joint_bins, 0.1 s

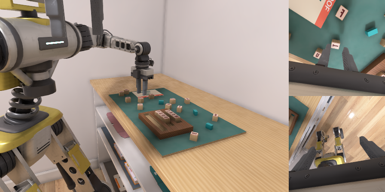R joints 150 44 -109 113 -42 98 -115, 300 -163 361, 0 0 -100, 0 -100 0, 110. L joints 103 105 -112 131 -98 85 87, 258 398 65, 0 -1 -100, 86 -52 0, 30. Torso joints 368. Base. Camera 500 -483 365, -24 91 -33, 97 26 2

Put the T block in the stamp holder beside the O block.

128 128 128 128 128 128 128 255 128 129 128 128 128 128 127 69 128 128 128 128
